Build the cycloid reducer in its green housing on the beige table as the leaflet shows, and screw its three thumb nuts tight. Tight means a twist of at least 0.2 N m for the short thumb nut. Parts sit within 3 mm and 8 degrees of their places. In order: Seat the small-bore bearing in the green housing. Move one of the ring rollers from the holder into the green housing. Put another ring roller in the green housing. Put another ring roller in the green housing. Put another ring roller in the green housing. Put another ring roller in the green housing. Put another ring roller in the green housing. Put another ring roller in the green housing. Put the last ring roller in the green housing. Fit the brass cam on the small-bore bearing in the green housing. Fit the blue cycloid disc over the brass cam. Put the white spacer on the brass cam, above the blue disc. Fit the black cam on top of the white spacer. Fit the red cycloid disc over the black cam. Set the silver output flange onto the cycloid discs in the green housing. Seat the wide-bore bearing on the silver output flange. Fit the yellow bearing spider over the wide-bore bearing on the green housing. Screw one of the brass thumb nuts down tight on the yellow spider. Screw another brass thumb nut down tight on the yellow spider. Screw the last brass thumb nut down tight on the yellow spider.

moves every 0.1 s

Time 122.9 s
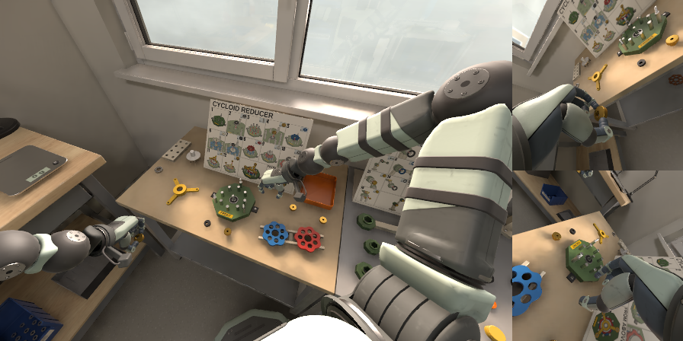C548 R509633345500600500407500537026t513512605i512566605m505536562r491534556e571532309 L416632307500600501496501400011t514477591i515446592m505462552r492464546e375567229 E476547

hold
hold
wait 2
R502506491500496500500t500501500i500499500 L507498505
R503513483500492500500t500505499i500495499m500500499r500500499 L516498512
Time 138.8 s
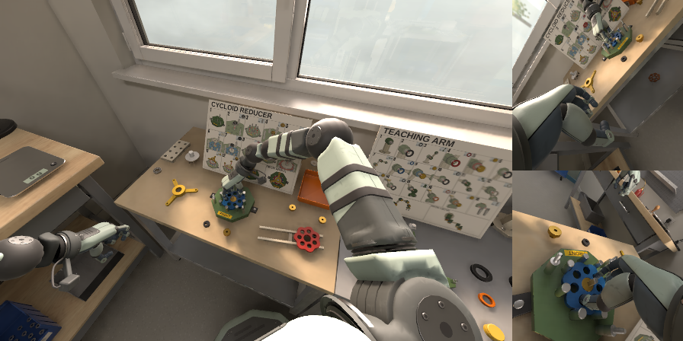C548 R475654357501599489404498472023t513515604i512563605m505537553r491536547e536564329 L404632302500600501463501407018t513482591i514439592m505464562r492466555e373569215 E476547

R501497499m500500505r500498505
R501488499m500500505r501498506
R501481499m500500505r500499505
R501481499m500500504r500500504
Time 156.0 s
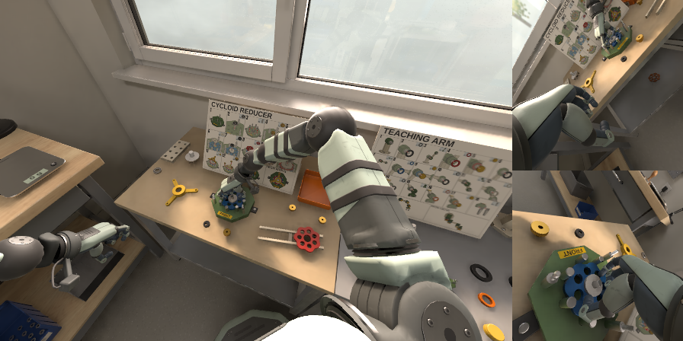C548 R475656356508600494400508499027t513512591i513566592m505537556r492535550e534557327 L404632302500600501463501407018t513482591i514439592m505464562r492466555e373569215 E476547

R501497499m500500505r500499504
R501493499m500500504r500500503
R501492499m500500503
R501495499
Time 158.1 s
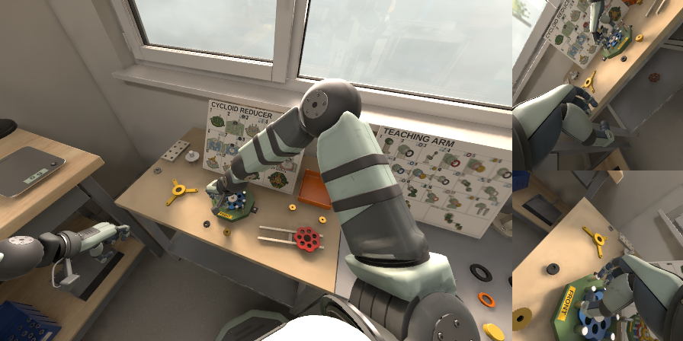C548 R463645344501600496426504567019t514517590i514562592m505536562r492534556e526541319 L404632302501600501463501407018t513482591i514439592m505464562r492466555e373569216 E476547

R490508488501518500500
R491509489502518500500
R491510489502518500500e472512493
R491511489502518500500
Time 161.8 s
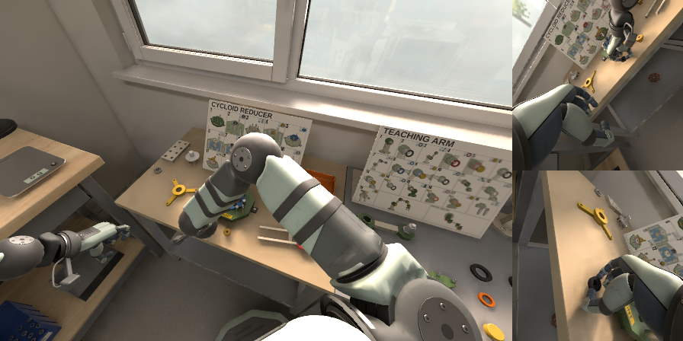C548 R453664333500600501473499596012t515522591i515556592m505536562r492534556e498560312 L404632302501600501463501407018t513482591i514439592m505464562r492466555e374569216 E476547

Rt500498500i500499500
Rt499501499i500498499m500500499r500500499
R501500499t500504498i501496498m500500497r500500497
Rt500506498i501495498
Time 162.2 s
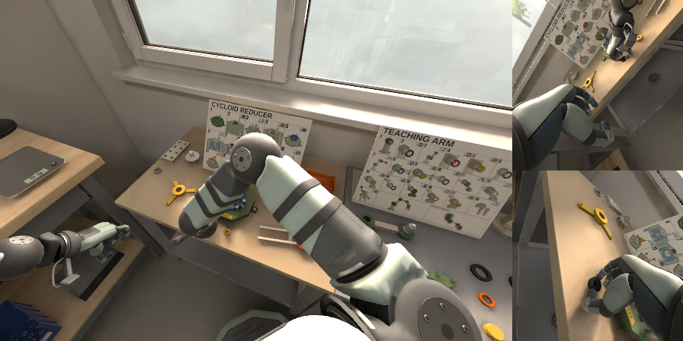C548 R453664333500600501473499596011t514522590i515555591m505536561r492534554e498560312 L404632302501600501463501407018t513482591i514439592m505464562r492466555e374569216 E476547

Ri501494498m500500497
R501494500500499501500t501506499i501493498m500500497r500500498
R502487501500498501500r500500498
R504484502500493500500t501506498m500500497r500500498
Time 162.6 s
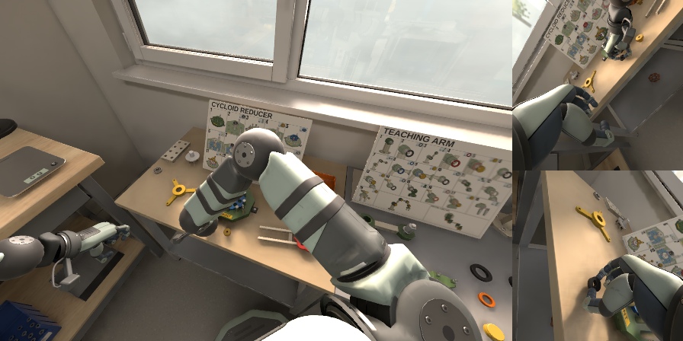C548 R453661333499600501471499596010t515522591i515554592m506536557r492534551e500558312 L404632302501600501463501407018t513482591i514439592m505464562r492466555e374569216 E476547

R505487503500487500500r500500498
R506489504500482500500
R506490505500481500500i501493497m500500498r500500498
R507490505500480500500
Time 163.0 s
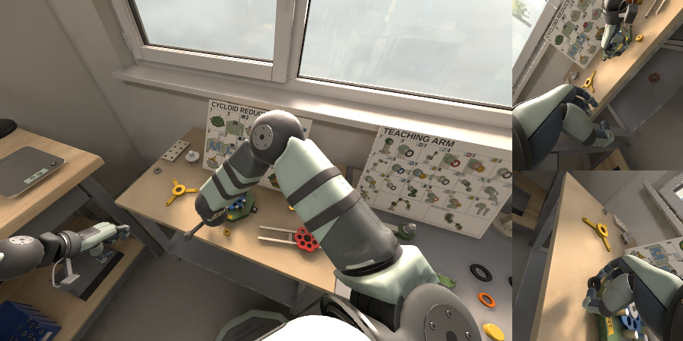C548 R455656335500600501447499585010t515523591i515554592m506537555r492534549e507551315 L404632302501600501463501407018t513482591i514439592m505464562r492466555e374569216 E476547

R506491504500480500500
R506491505500481501500m500501499r500501499
R507492506499481501500
R507492507500480500500
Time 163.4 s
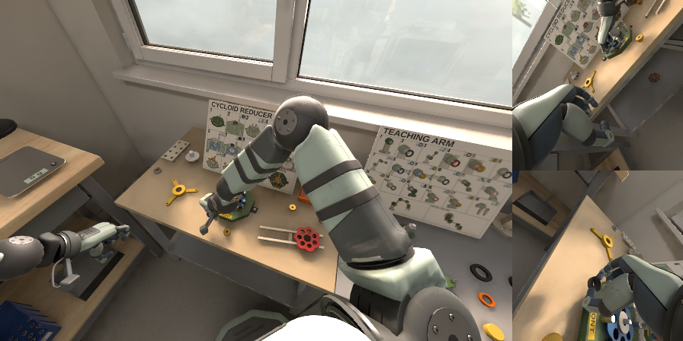C548 R458653338499600501426499567010t515523591i515554592m506537553r492535548e517547318 L404632302501600501463501407018t513482591i514439592m505464562r492466555e374569216 E476547

R507492506500480500500
R507492506500481500500m500500499r500501499
R508492506500481500500
R508493507500480500500
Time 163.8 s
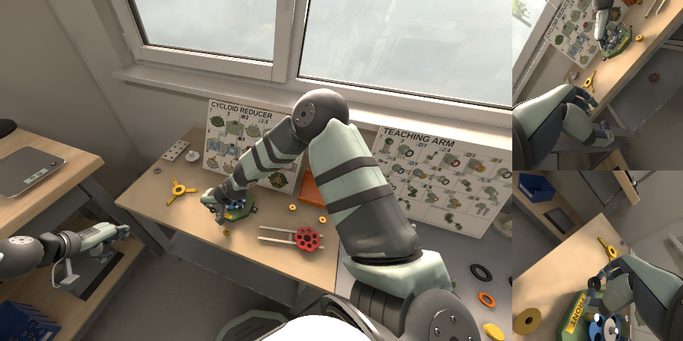C548 R460650340499600501410499543010t515523591i515554592m506537553r492536547e525545320 L404632302501600501463501407018t513482591i514439592m505464562r492466555e373569215 E476547

R508493507500480501500
R508493507500481501500
R508493507500481500500
R507493508500480500500
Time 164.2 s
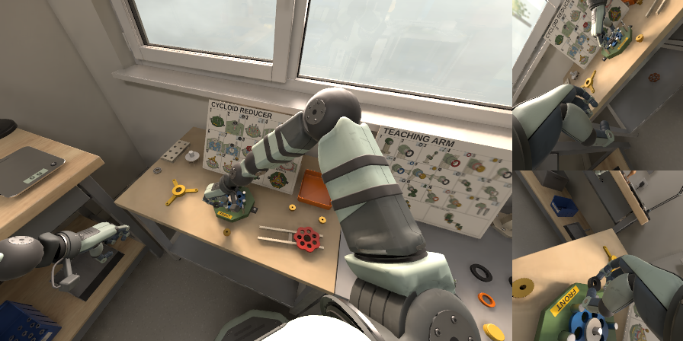C548 R463648344499600501401499516010t515523591i515554592m506537552r492536547e530545322 L404632302500600501463501407018t513482591i514439592m505464562r492466555e373569215 E476547

R508494508500480500500
R508495507500481500500
R509495507500481500500
R509496507500481500500
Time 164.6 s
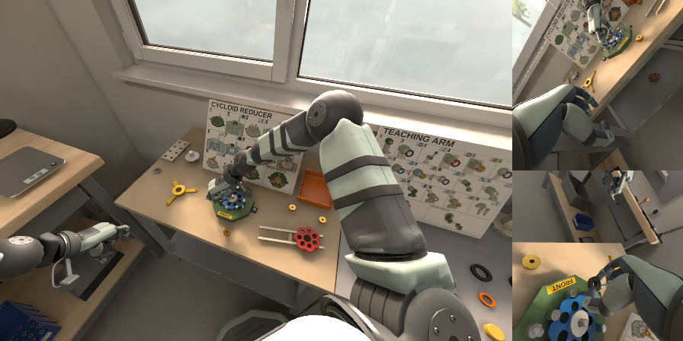C548 R466646347499600500401499488010t515523591i515554592m506537552r492536547e532547323 L404632302501600501463501407018t513482591i514439592m505464562r492466555e373569215 E476547

R509496508500481500500
R508496508500481500500
R508497508500481500500
R509499507500481500500
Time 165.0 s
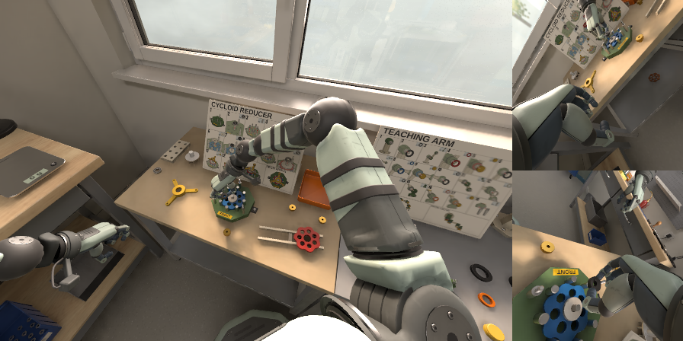C548 R469644351499600500408499461010t515523591i515554592m506537552r492536547e531551324 L404632302500600501463501407018t513482591i514439592m505464562r492466555e373569215 E476547

R509499508500481500500
R509500508500481500500
R508502508500481500500
R508506507501483500500
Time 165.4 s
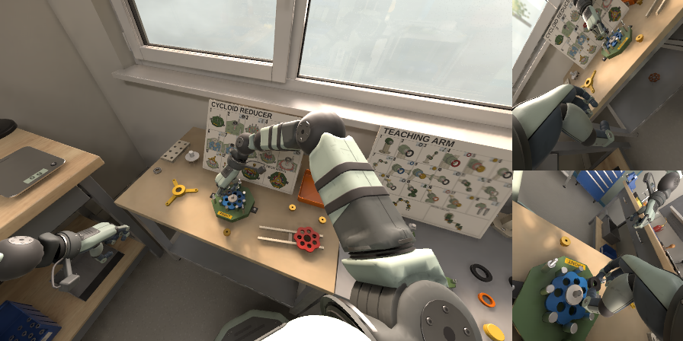C548 R472645354499600500422499437010t515523591i515554592m506537552r492536547e529558326 L404632302500600501463501407018t513482591i514439592m505464562r492466555e373569215 E476547

R507510506501487500500
R505512504500492500500
R503513502
R502509500
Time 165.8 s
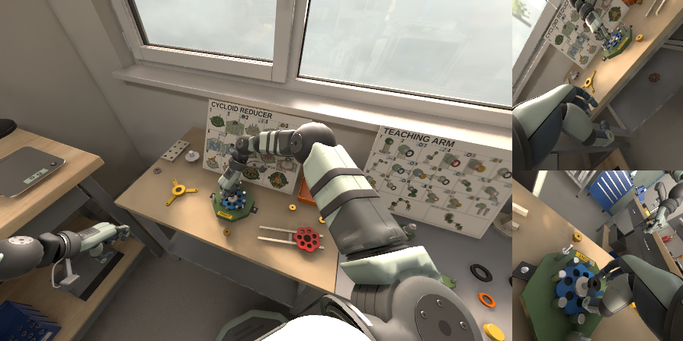C548 R474651356499600500429499430010t515523591i515554592m506537552r492536547e528566327 L404632302500600501463501407018t513482591i514439592m505464562r492466555e373569215 E476547

hold
R501500499
hold
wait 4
R501499499501501501500
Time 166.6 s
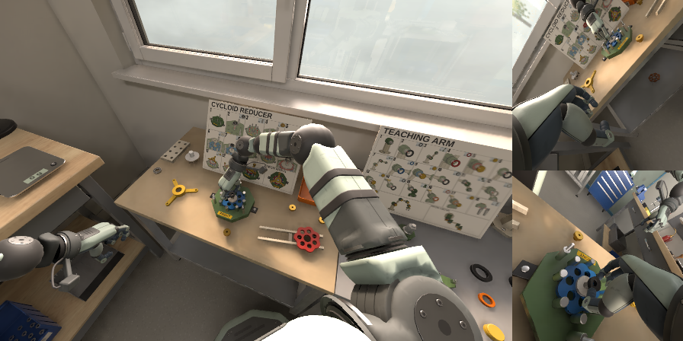C548 R474651356499600500429499430010t515523591i515554592m506537552r492536547e528566327 L404632302500600501463501407018t513482591i514439592m505464562r492466555e373569215 E476547

R501500498501504502500t499505498
R501501498501505503500
R501501499
R501501499
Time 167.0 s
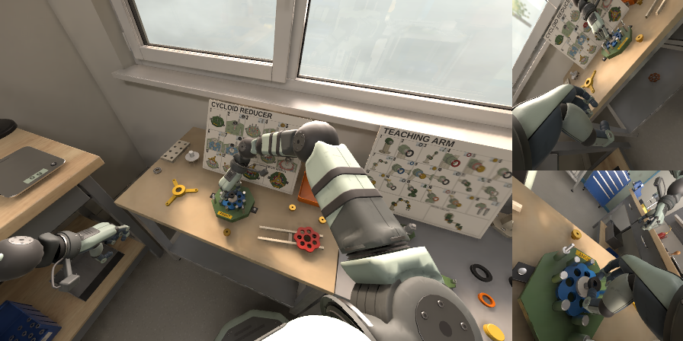C548 R474652356496600501425498433010t514523591i515554592m506537552r492536547e529565328 L404632302500600501463501407018t513482591i514439592m505464562r492466555e373569215 E476547

R500502499
R501503499
R501503499
R501504499500501500500
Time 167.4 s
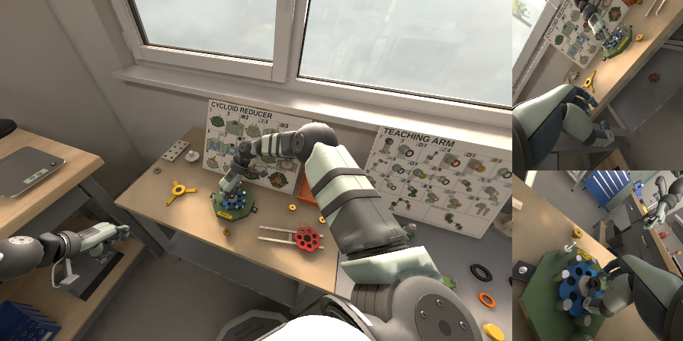C548 R474653356496600501425498433010t514523591i515554592m506537552r492536547e529566328 L404632302500600501463501407018t513482591i514439592m505464562r492466555e373569215 E476547

R501505499
R501504499500500500500
hold
hold
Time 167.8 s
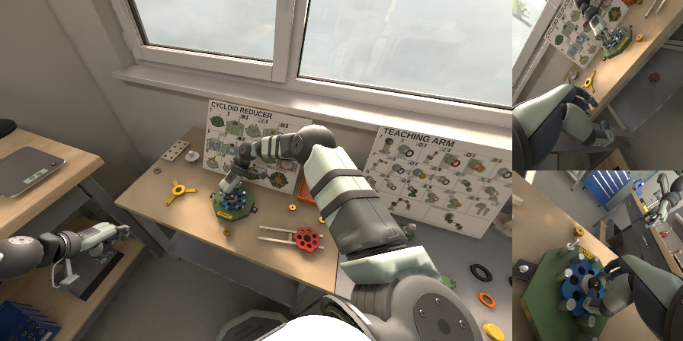C548 R474655356496600501425498434010t514523591i515554592m506537552r492536547e529567328 L404632302500600501463501407018t513482591i514439592m505464562r492466555e373569215 E476547

hold
Rt500503499i501495498
Rt500501500i500499500
Rt500499500i500501500
hold
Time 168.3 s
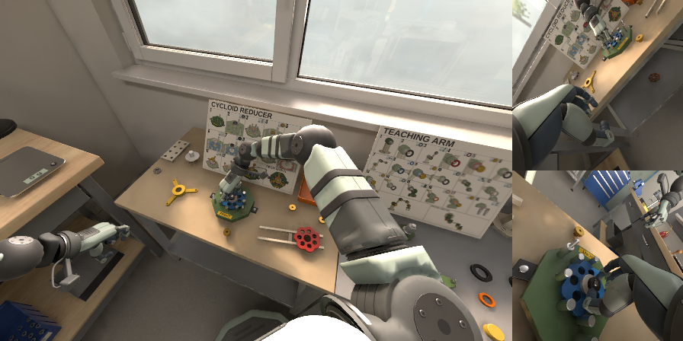C548 R474655356496600501425498434012t514522591i514555592m506537552r492536547e528567328 L404632302500600501463501407018t513482591i514439592m505464562r492466555e373569215 E476547

Rt500499499i500501499
Rt500499500
Rt499495501i499504500
R501500499t499494501i499505500m500499504r500499503
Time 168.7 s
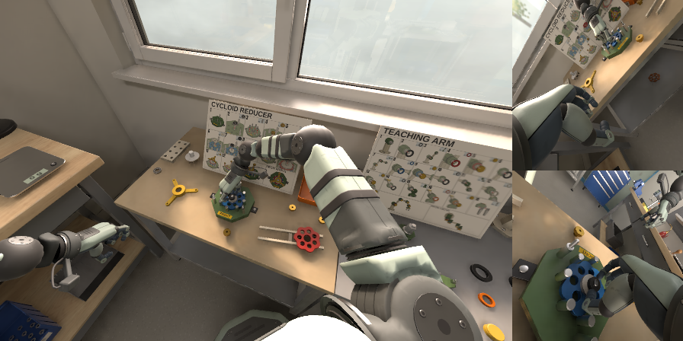C548 R474655356496600501425498434015t514520591i514557592m506537552r492536547e529567328 L404632302500600501463501407018t513482591i514439592m505464562r492466555e373569215 E476547

Rt500497500m500499506r500498505
Rt501500499m500499507r500498505
Rt501502499m500500505r500499505
Rm500500504
